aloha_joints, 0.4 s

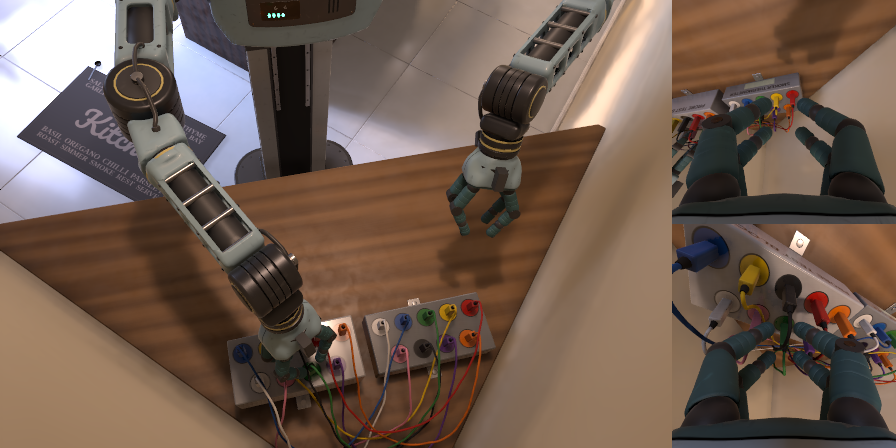R joints 91 11 -94 40 -87 71 91, 688 -109 136, 27 14 -95, -47 88 0, 19, tips 19 -17 131, 19 18 130, -19 18 130, -19 -17 131. L joints 105 59 -101 112 -100 67 131, 544 209 187, 45 -12 -88, 25 97 0, 25, tips 19 21 131, 19 -20 131, -19 -21 131, -19 21 131. Torso joints 741. Base. Camera 819 -126 906, -40 13 -91, 22 98 5
[1.833, 1.029, -1.769, 1.951, -1.754, 1.166, 2.290, 0.23, 0.019, 0.021, 0.131, 0.019, -0.020, 0.131, -0.019, -0.021, 0.131, -0.019, 0.021, 0.131, 1.592, 0.195, -1.637, 0.691, -1.513, 1.233, 1.582, 0.17, 0.019, -0.017, 0.131, 0.019, 0.018, 0.130, -0.019, 0.018, 0.130, -0.019, -0.017, 0.131, 0.741, 0.000, 0.000, 0.000]

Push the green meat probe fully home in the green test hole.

[1.832, 1.028, -1.769, 1.953, -1.756, 1.165, 2.294, 0.23, 0.019, 0.020, 0.131, 0.019, -0.021, 0.131, -0.019, -0.022, 0.131, -0.019, 0.022, 0.131, 1.598, 0.200, -1.640, 0.720, -1.517, 1.234, 1.606, 0.08, 0.019, -0.011, 0.131, 0.019, 0.012, 0.131, -0.019, 0.013, 0.131, -0.019, -0.011, 0.131, 0.741, 0.000, 0.000, 0.000]
